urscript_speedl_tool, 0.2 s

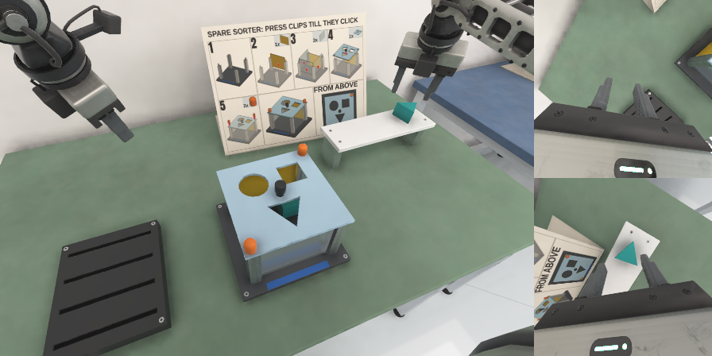R 338 304 550, 13 96 26, 88 1 -47, 60. L -254 259 353, -2 94 34, 73 25 -64, 38. Base. Head -14 48. Camera 465, 0 74 67, 100 0 0

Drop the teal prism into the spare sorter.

speedl(in_tool([0.034, 0.025, 0.029, 0.00, -0.01, 0.09]), a=5) # right
rq_move(116) # right
speedl(in_tool([0.000, 0.000, 0.000, 0.00, 0.00, 0.00]), a=5) # left
rq_move(167) # left
set_base([0.000, 0.000, 0.00])
set_head([0.00, 0.00])
